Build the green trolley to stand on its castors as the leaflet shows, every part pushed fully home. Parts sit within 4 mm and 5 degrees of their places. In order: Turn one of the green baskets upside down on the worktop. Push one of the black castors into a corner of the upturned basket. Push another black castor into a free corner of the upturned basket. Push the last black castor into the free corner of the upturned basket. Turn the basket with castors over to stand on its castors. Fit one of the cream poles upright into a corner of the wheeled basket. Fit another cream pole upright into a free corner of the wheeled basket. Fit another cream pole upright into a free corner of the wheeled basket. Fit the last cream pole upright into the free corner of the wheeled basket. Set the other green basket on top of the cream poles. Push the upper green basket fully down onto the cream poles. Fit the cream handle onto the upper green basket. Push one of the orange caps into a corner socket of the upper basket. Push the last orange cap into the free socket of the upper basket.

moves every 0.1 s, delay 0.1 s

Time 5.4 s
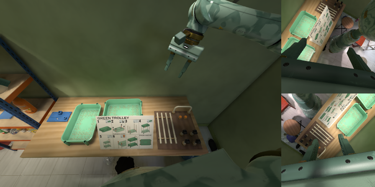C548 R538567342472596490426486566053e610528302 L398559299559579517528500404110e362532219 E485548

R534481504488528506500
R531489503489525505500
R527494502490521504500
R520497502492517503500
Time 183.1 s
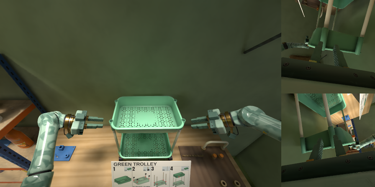C538 R566616334422556528465499406029e631568251 L451615338592533520479498598029e419615257 E500538

R492473526510494521540e481529517 L516470531505499491540
R487476522509494520540e475534518 L524481520503499494520
R481481518507495517539e471534518 L530493509501499497500
R472490511504498510500e474529512 L532501502
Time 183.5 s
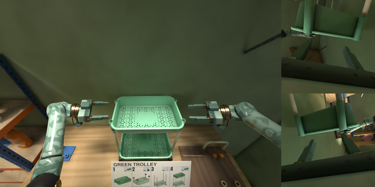C538 R562605344407527526474504404069e623580257 L459605348595521522478495598084e423611267 E500538

R466500504502499504500e478525505 L529506500
R470506501e484519502 L518510499
R478511500 L508512499
R488513499 L502513499
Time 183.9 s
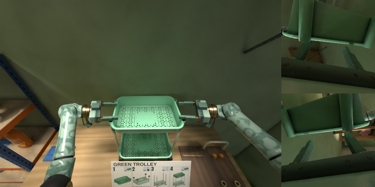C538 R549607347405520525475505403084e612592261 L470608348595521523478495597084e433613267 E500538

R496513499 L500513499e506500498
R500514500 L500514499
R500515500 L500516499
R500517500 L499520500
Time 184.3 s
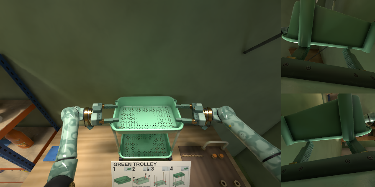C538 R548611347405520525475505403084e610594262 L470612349595520523478495597084e434613267 E500538

R500519501 L500520501499501501500
R500520502 L500522501
R500520502 L500520501
R501523502 L500521501
